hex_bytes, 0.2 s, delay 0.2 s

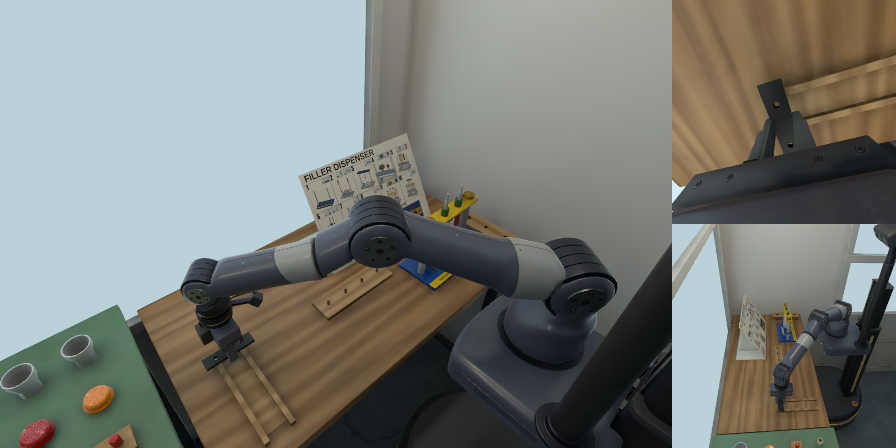R -260 723 476, 0 100 0, 63 1 -78, 27. Base. Camera 778, -2 62 79, 100 3 0

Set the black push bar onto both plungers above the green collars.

8068097FE800800800CDA800800800
